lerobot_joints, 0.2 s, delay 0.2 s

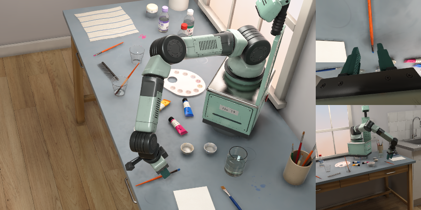R joints -47 75 44 78 -39 70 -140, 128 434 861, -22 -36 -91, 85 -53 1, 40. Camera -247 1519 2253, 26 -68 -68, -90 -42 7
{"j1.pos": -47.2, "j2.pos": 74.8, "j3.pos": 43.8, "j4.pos": 77.6, "j5.pos": -39.0, "j6.pos": 69.9, "j7.pos": -140.4, "grip.pos": 43}

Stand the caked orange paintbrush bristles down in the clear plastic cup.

{"j1.pos": -45.8, "j2.pos": 75.7, "j3.pos": 41.6, "j4.pos": 78.5, "j5.pos": -42.3, "j6.pos": 61.8, "j7.pos": -138.1, "grip.pos": 43}
